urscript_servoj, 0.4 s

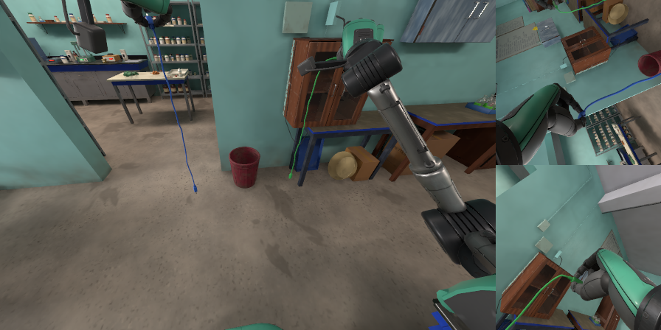R joints 48 45 -20 119 -10 -72 45, 578 -331 506, 80 -39 -46, 44 -16 88, 0, tips 15 36 124, 16 57 125, 7 45 63, -11 43 56, -22 42 51. L joints 87 34 -42 101 47 -76 -45, 585 128 572, 88 32 -34, -34 94 0, 1, tips 15 -35 124, 16 -58 125, 7 -45 64, -10 -42 57, -22 -42 52. Torso joints 369. Base. Head -8 38. Camera 95 -12 558, 77 -11 -63, -14 -99 0
servoj([0.8327, 0.7795, -0.3501, 2.0754, -0.1767, -1.2550, 0.7771]) # right
rq_move(254) # right
set_thumb([0.015, 0.036, 0.124]) # right
set_index([0.016, 0.057, 0.125]) # right
set_middle([0.007, 0.045, 0.063]) # right
set_ring([-0.011, 0.043, 0.056]) # right
set_little([-0.022, 0.042, 0.051]) # right
servoj([1.5177, 0.5848, -0.7263, 1.7614, 0.8249, -1.3279, -0.7772]) # left
rq_move(251) # left
set_thumb([0.015, -0.035, 0.124]) # left
set_index([0.016, -0.058, 0.125]) # left
set_middle([0.007, -0.045, 0.064]) # left
set_ring([-0.010, -0.042, 0.057]) # left
set_little([-0.022, -0.042, 0.052]) # left
set_torso([0.369])
set_base([0.000, 0.000, 0.0000])
set_head([-0.1391, 0.6621])

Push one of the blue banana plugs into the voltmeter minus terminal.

servoj([0.8319, 0.7803, -0.3489, 2.0770, -0.1760, -1.2555, 0.7773]) # right
set_thumb([0.017, 0.051, 0.119]) # right
set_index([0.018, 0.042, 0.119]) # right
set_ring([-0.010, 0.043, 0.056]) # right
set_little([-0.021, 0.041, 0.052]) # right
servoj([1.5182, 0.5849, -0.7262, 1.7627, 0.8249, -1.3292, -0.7763]) # left
rq_move(255) # left
set_thumb([0.016, -0.042, 0.122]) # left
set_index([0.017, -0.051, 0.123]) # left
set_middle([0.007, -0.045, 0.063]) # left
set_little([-0.021, -0.041, 0.051]) # left
set_base([0.018, 0.000, 0.0003])
